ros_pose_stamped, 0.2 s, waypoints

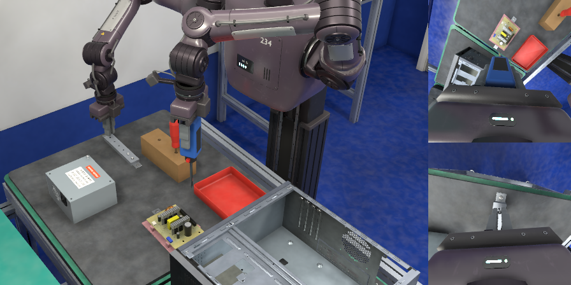R 336 -437 39, 0 0 -100, -99 -13 0, 8. L 468 81 358, 0 0 -100, -93 -38 0, 42. Base. Camera 1229 871 1183, -58 -54 -61, -69 72 2
right_pose: {position: {x: 0.3359, y: -0.4365, z: 0.0389}, orientation: {x: -0.750, y: 0.661, z: -0.002, w: 0.002}}
right_gripper: {position: 0.0079}
left_pose: {position: {x: 0.4677, y: 0.0814, z: 0.3581}, orientation: {x: -0.830, y: 0.558, z: 0.000, w: 0.000}}
left_gripper: {position: 0.0419}
base: {forward: 0.0000, left: 0.0000, turn_left: 0.000}

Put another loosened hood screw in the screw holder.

right_pose: {position: {x: 0.3375, y: -0.4366, z: 0.0387}, orientation: {x: -0.750, y: 0.662, z: -0.002, w: 0.002}}
right_gripper: {position: 0.0000}
left_pose: {position: {x: 0.4673, y: 0.0816, z: 0.3594}, orientation: {x: -0.831, y: 0.557, z: -0.001, w: 0.000}}
left_gripper: {position: 0.0319}
base: {forward: 0.0002, left: 0.0001, turn_left: 0.001}
